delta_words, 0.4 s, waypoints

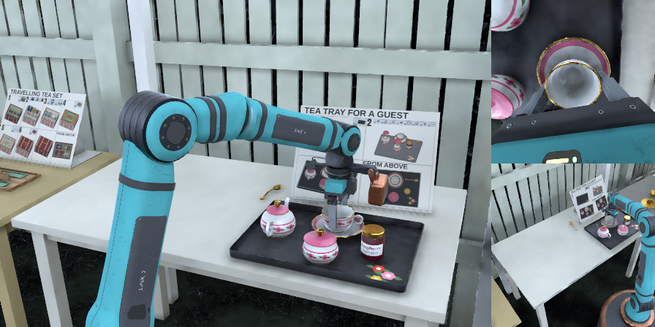R 225 671 1302, 0 100 0, 42 0 91, 89. Camera 720, -1 36 93, 100 4 0

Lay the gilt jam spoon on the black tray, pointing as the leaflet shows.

R right 1 up 13 away 1 tipaway 0 open 21
